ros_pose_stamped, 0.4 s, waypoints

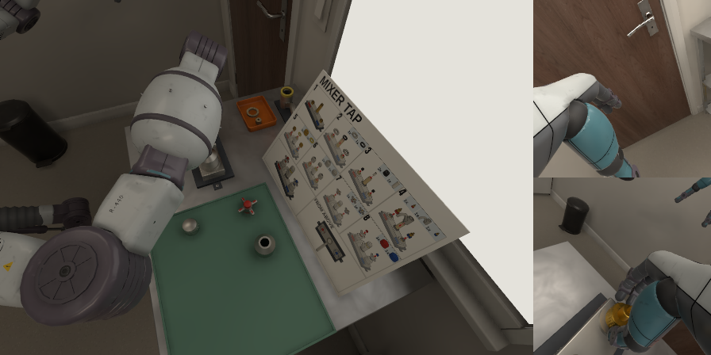R 728 -2 74, 1 1 -100, -28 96 1, 43, tips 22 25 153, 34 89 155, 9 89 155. L 706 475 204, 0 0 -100, -100 0 0, 119, tips 22 14 152, 30 -130 154, 6 -130 154. Base. Camera 691 -611 618, 23 47 -85, 91 -41 2
right_pose: {position: {x: 0.7281, y: -0.0017, z: 0.0741}, orientation: {x: -0.140, y: 0.990, z: 0.005, w: 0.005}}
right_gripper: {position: 0.0435}
right_thumb: {thumb_x: 0.0220, thumb_y: 0.0250, thumb_z: 0.1534}
right_index: {index_x: 0.0336, index_y: 0.0886, index_z: 0.1545}
right_middle: {middle_x: 0.0087, middle_y: 0.0891, middle_z: 0.1546}
left_pose: {position: {x: 0.7059, y: 0.4746, z: 0.2038}, orientation: {x: -0.707, y: 0.707, z: 0.001, w: 0.000}}
left_gripper: {position: 0.1190}
left_thumb: {thumb_x: 0.0215, thumb_y: 0.0137, thumb_z: 0.1519}
left_index: {index_x: 0.0299, index_y: -0.1297, index_z: 0.1536}
left_middle: {middle_x: 0.0058, middle_y: -0.1302, middle_z: 0.1545}
base: {forward: 0.0000, left: 0.0000, turn_left: 0.000}

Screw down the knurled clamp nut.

right_pose: {position: {x: 0.7290, y: 0.0006, z: 0.0747}, orientation: {x: -0.197, y: 0.980, z: 0.005, w: 0.002}}
right_gripper: {position: 0.0290}
right_thumb: {thumb_x: 0.0206, thumb_y: 0.0308, thumb_z: 0.1537}
right_middle: {middle_x: 0.0087, middle_y: 0.0890, middle_z: 0.1547}
left_pose: {position: {x: 0.7057, y: 0.4751, z: 0.2035}, orientation: {x: -0.707, y: 0.707, z: 0.000, w: -0.001}}
base: {forward: 0.0000, left: 0.0002, turn_left: 0.000}
